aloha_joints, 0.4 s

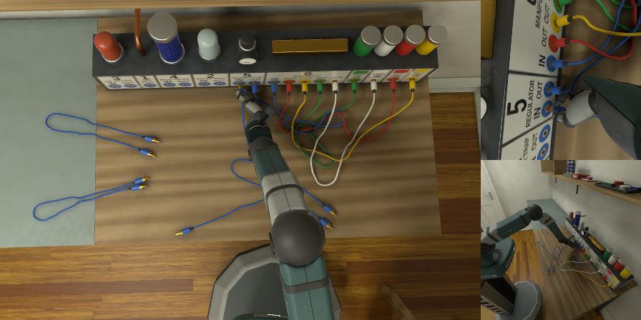R joints -23 61 90 -20 134, 717 293 45, 64 74 -21, 31 -49 -81, 1, tips 12 37 123, 20 60 126, 7 45 62. Torso joints 710. Base. Camera 365 236 1276, 13 2 -99, 20 -98 1
[-0.402, 1.065, 1.568, -0.347, 2.340, 0.01, 0.012, 0.037, 0.123, 0.020, 0.060, 0.126, 0.007, 0.045, 0.062, 0.710, 0.000, 0.000, 0.000]

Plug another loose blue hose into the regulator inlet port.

[-0.407, 1.073, 1.531, -0.332, 2.337, 0.00, 0.017, 0.057, 0.115, 0.020, 0.037, 0.116, 0.006, 0.045, 0.062, 0.710, 0.000, 0.000, 0.000]
